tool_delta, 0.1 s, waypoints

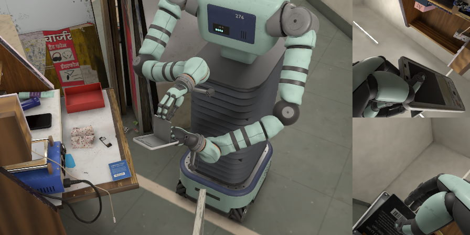R -39 804 897, -40 70 -59, -42 -71 -56, 25, tips 12 20 104, 17 58 105, 3 58 105. L -31 878 883, -40 -60 -69, 68 32 -66, 0, tips 37 -50 94, 17 -32 101, 4 -25 95. Camera 1034, -1 67 74, 100 1 0

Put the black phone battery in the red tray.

R500498500489500500499t500500500i500500501m500497500 L499500501501500501500t486474477i497524479m500500500
